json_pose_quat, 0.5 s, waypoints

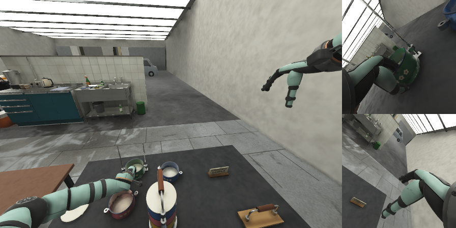R 471 -272 598, 21 2 -98, 97 9 21, 81, tips 13 -10 103, 18 89 104, 3 90 105. L 561 298 33, 25 8 -97, -94 -24 -26, 34, tips 12 -15 104, 20 -61 105, 5 -61 105. Base. Camera 103 9 696, 90 10 -43, 10 -99 0
{"right": {"position": [0.471, -0.272, 0.598], "rotation": [0.071, 0.671, 0.734, 0.077], "gripper": 0.081, "thumb": [0.013, -0.010, 0.103], "index": [0.018, 0.089, 0.104], "middle": [0.003, 0.090, 0.105]}, "left": {"position": [0.561, 0.298, 0.033], "rotation": [0.109, -0.784, 0.606, -0.074], "gripper": 0.034, "thumb": [0.012, -0.015, 0.104], "index": [0.020, -0.061, 0.105], "middle": [0.005, -0.061, 0.105]}, "base": [0.000, 0.000, 0.000]}

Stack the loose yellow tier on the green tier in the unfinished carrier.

{"right": {"rotation": [0.071, 0.671, 0.734, 0.076]}, "left": {"position": [0.561, 0.297, 0.057], "thumb": [0.012, -0.016, 0.104], "index": [0.020, -0.062, 0.105], "middle": [0.005, -0.063, 0.105]}}
